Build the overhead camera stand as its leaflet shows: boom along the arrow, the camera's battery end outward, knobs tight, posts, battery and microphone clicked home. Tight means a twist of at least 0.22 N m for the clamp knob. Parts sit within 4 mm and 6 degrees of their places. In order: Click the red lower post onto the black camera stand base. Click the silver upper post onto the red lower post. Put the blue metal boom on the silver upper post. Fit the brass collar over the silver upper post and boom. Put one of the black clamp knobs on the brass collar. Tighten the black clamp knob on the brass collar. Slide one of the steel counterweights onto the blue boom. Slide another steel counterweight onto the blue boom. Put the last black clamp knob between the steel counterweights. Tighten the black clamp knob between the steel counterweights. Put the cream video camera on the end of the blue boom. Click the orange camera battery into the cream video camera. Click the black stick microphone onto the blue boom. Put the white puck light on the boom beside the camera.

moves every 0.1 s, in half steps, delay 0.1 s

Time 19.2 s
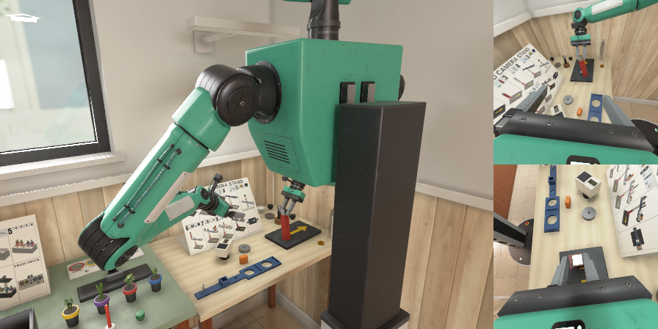C515 R540654583454580462436500577028e609589525 L483616521553546571566530431110e422579394

R503504501
R504504500
R504502500
R506502499
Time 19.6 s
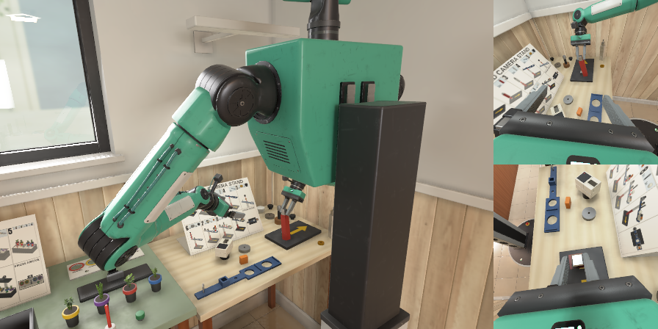C515 R541654583454580461436500577028e609589525 L483616521553546571566530431110e422578394

R508504498
hold
hold
R507504496
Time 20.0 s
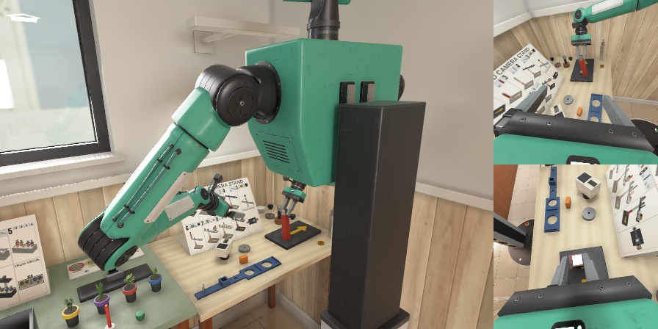C515 R541654583453580462436499577028e610589525 L483616521553546571566530431110e422579394

R506504495
hold
R504504495
hold
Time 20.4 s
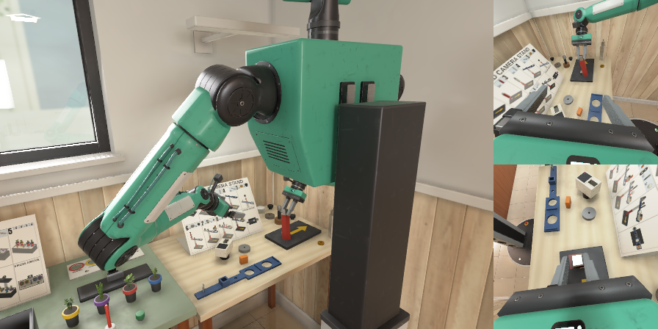C515 R541654583453580463436499577028e611589524 L483616521553546571566530431110e422579394

hold
R505504493504500498500
R506504490506500499500
R507504487508500503500
R508504485510500502500
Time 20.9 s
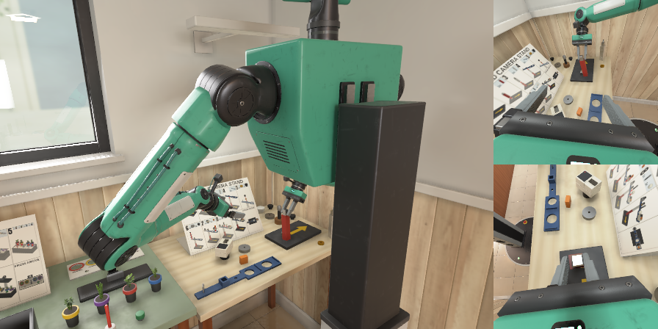C515 R541654582453581464436497577028e612590523 L483616521553546571566530431110e422579394

R507504483513500503500
R507504483511500503500
R506504486510500502500
R506502486507500501500
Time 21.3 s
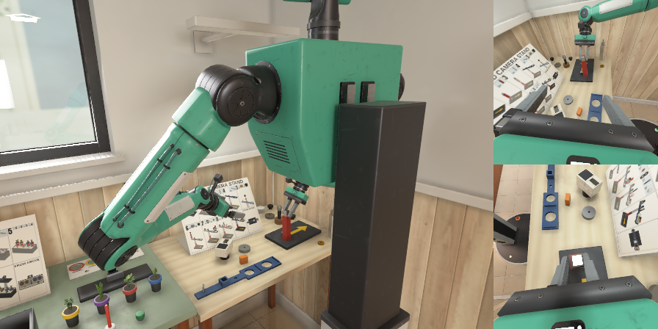C515 R542654579451582471436489576028e617592517 L483616521553546571566530431110e422579394

R505502488505500502500
R504502491503500501500
hold
R503502496500500500524
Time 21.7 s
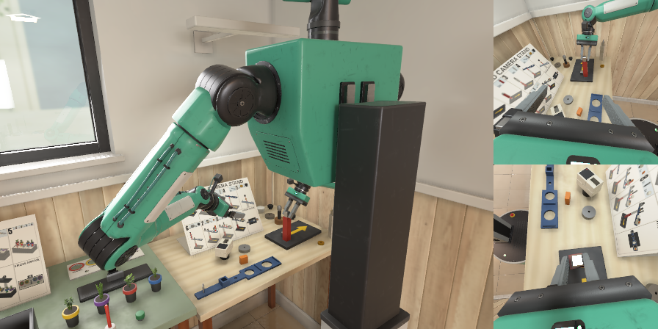C515 R543654578450583475437485576028e619592514 L483616521553546571566530431110e422578394

hold
R503502496
hold
hold
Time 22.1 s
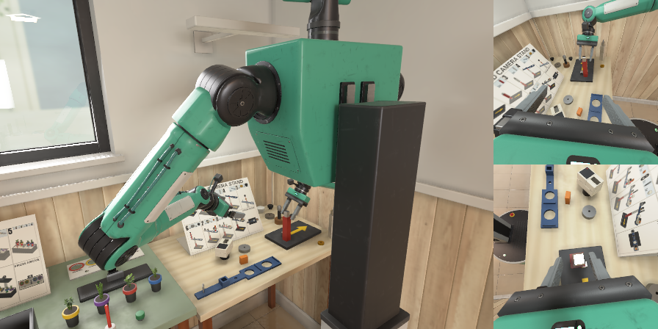C515 R543655578450583475437485576052e619593514 L483616521553546571566530431110e422579394

hold
R501498497
hold
hold
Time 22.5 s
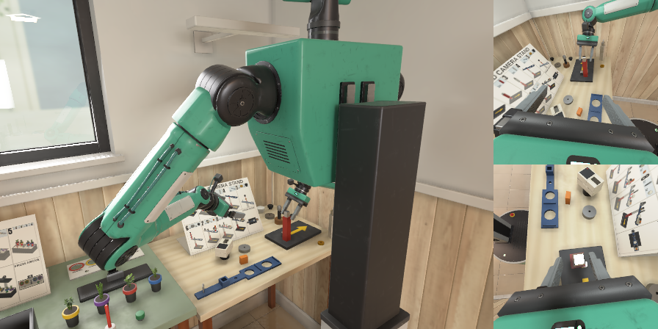C515 R543655577450583475437485576052e619593514 L483616521553546571566530431110e422579394

hold
R499500498498500501497
R496504497492500502500
R495510498484498504500
R495516498476498506500
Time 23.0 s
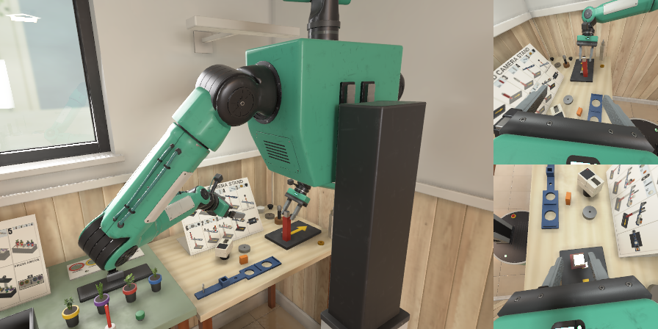C515 R543656577449582472437487576049e617592516 L483616521553546571566530431110e422579394

R493520499471500506500
R495518498476500506500
R495516496482498505500
R498514496490498503500
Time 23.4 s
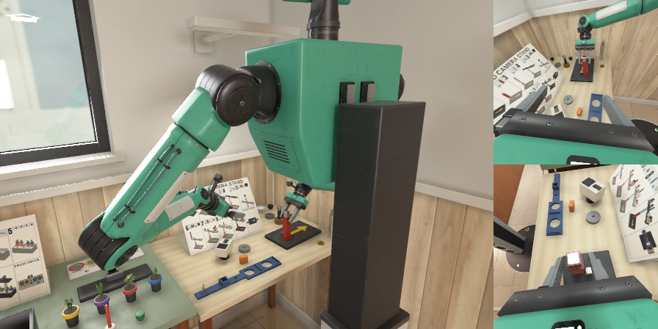C515 R541660577446573457436499577049e609591522 L483616521553546571566530431110e422579394

R499512498
R503508496
hold
hold
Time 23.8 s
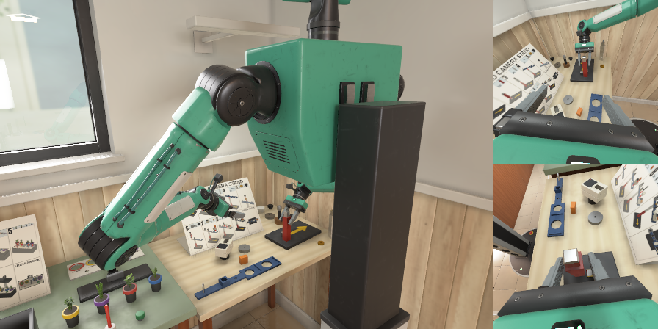C515 R541663577446571454436500577049e607591523 L483616521553546571566530431110e422579394

R500498500500500500460
R500498500500500500460
R499498498500500500460
R501498497500500500490
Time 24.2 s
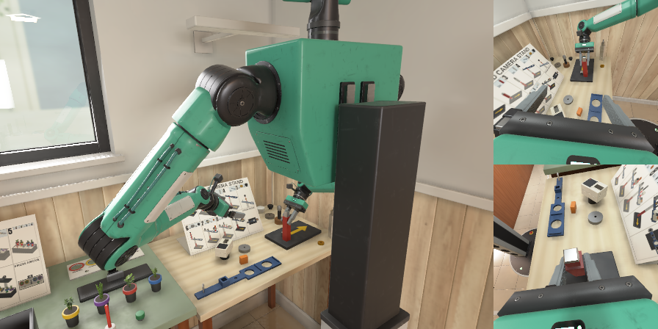C515 R541663577446571454436501577028e607591523 L483616521553546571566530431110e422579394

R501498497500500500490
R501498497500500500490
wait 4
R501472497
R502448499
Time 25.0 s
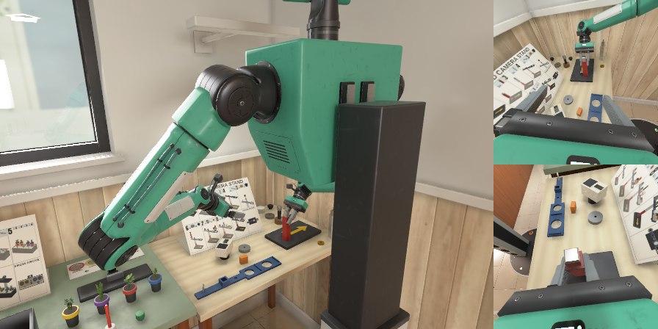C515 R541662577446571454436501577028e607591523 L483616521553546571566530431110e422579394

R504440500
R504448498
R502468499
hold
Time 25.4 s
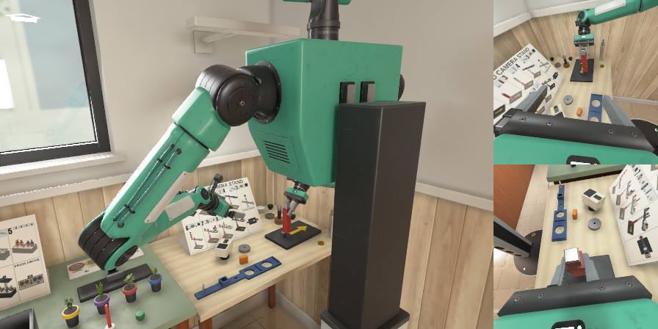C515 R541651577446571455436501577028e612591522 L483616521553546571566530431110e422578394

hold
hold
R493498517501504502500
R487502536501506502500
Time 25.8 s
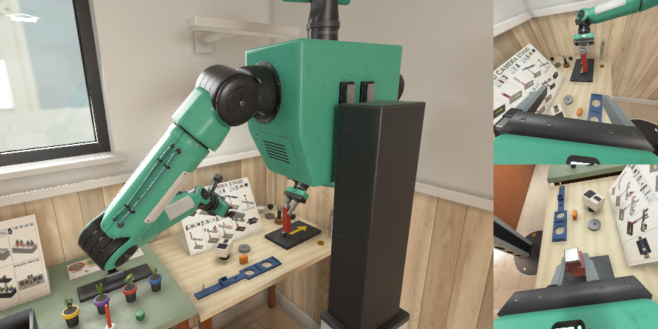C515 R541651578446571455436501577028e612590522 L483616521553546571566530431110e422579394

R486512534
R492522520500502500500
R498514505
R502502499
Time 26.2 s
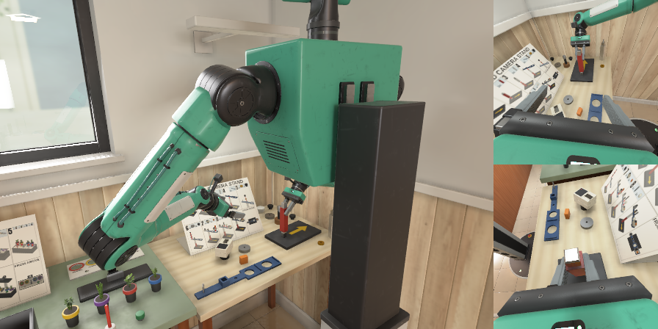C515 R539655584444570456438500579028e606589527 L483616521553546571566530431110e422579394

hold
hold
hold
R500502500
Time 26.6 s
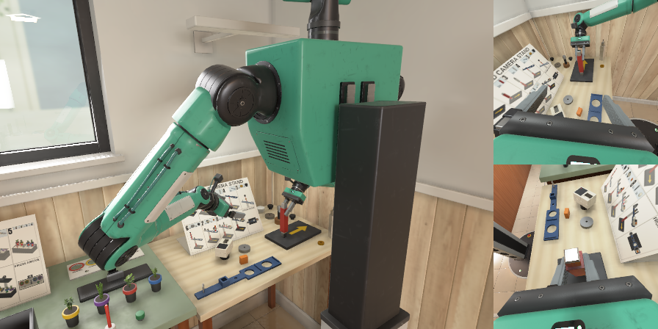C515 R539655584444570456438500579028e606589527 L483616521553546571566530431110e422579394

R499506498503500501500
R499508498
R501508497
R501506497
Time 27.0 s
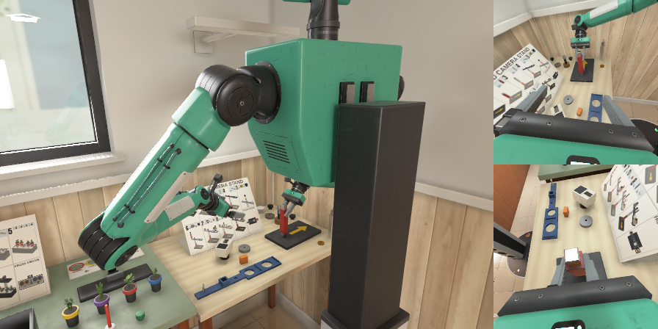C515 R539656584444571457438499579028e605589527 L483616521553546571566530431110e422579394

R499508498
R500508500
R500508500
R499508498
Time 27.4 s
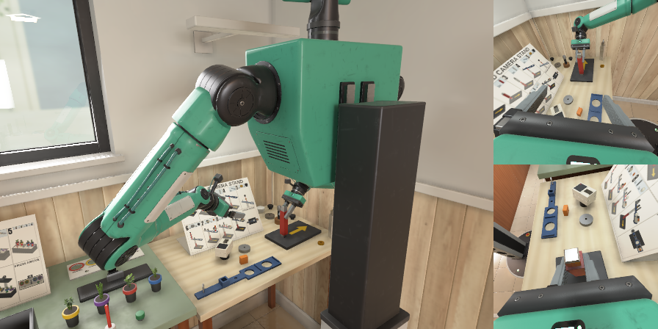C515 R539659584444570456438500579028e604588528 L483616521553546571566530431110e422579394

R499508498
R500506500
R500506500
R500508500
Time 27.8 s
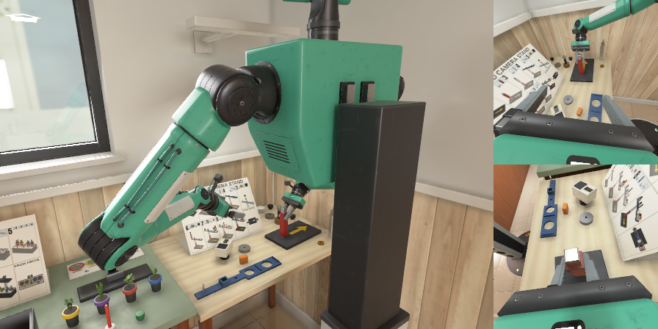C515 R539661584444571456438500579028e602588528 L483616521553546571566530431110e422579394

R499508498
R502508499
R502508499
R502514499
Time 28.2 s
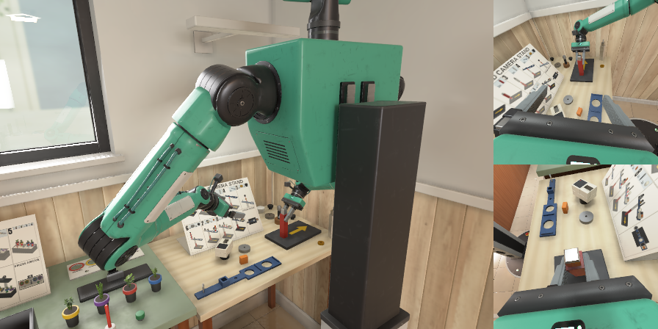C515 R539662584444570456438500579028e601588529 L483616521553546571566530431110e422578394

R499518498
R499522498
R502526499
R502500499
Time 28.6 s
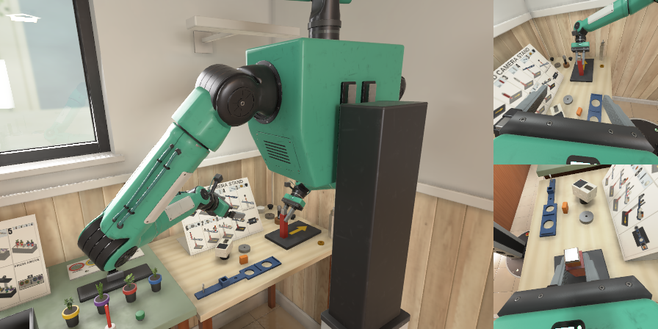C515 R539663584444570456438500579028e600587530 L483616520553546571566530431110e422578394

hold
hold
hold
hold
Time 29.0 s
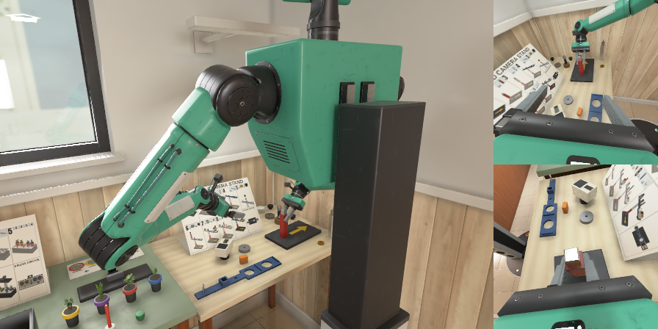C515 R539663584444570456438500579028e601588529 L483616521553546571566530431110e422579394

hold
R500498500
R500494500
R502490499
R502488499
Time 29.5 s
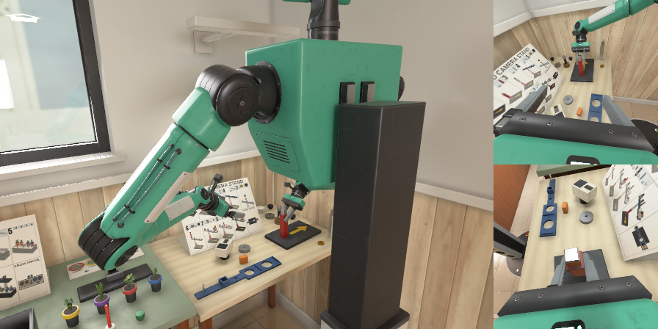C515 R539663584444570456438500579028e602588528 L483616521553546571566530431110e422579394

R501496497500500500500
hold
R501496497503500501500
hold
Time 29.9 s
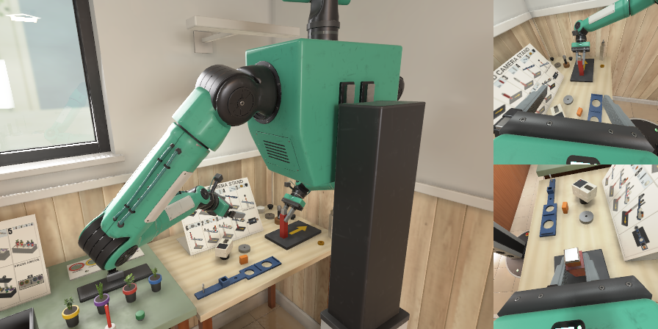C515 R539663584444570456438500579028e601588529 L483616521553546571566530431110e422578394

hold
hold
R501496497503500501512
hold
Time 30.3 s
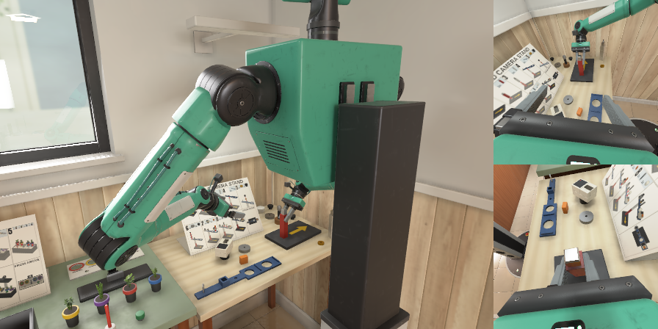C515 R539663584444570456438500579028e601588529 L483616521553546571566530431110e422578394

hold
R502500499
hold
R510488506
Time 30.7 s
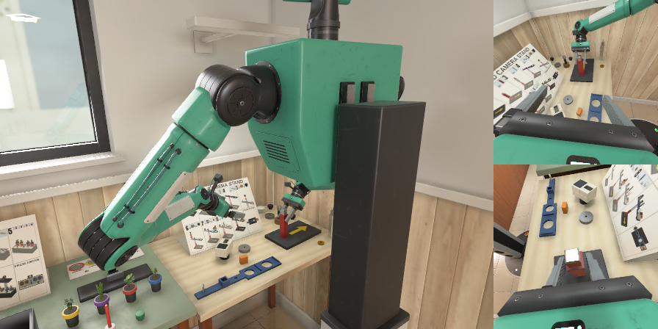C515 R539662584444571457438499579040e602588528 L483616521553546571566530431110e422578394

R526468516
R543446527499504498500
R555434533501512497500
R550442524503520496500
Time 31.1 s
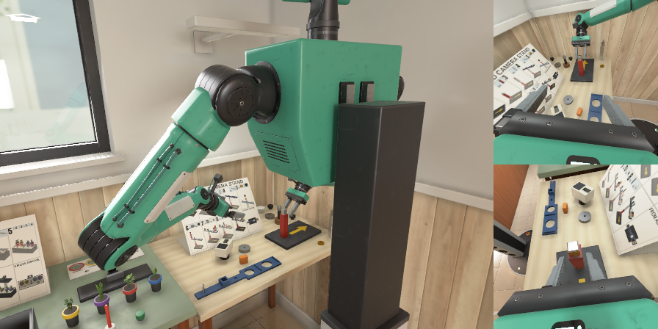C515 R547653590443571459442499581040e609587529 L483616521553546571566530431110e422578394

R534466505504530494509
R517486489504536494500
R509498482504536494500
R507502478503536492500
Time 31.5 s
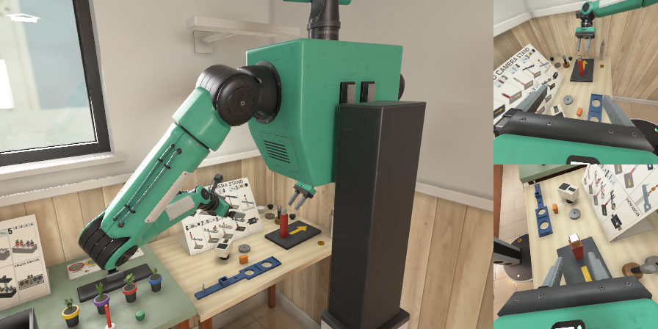C515 R552648590439575474460499591049e618589521 L483616521553546571566530431110e422578394

R510502479501538493500
R514502479503538496500
R520502478502538499500
R525502478500538500500
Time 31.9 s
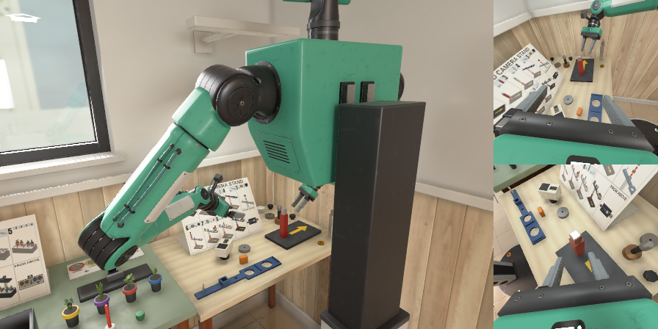C515 R555649585438578495490499600049e625595504 L483616521553546571566530431110e422578394

R528500479500538500500
R531498482499538503500
R536498482500538504500
R540496482501538506500
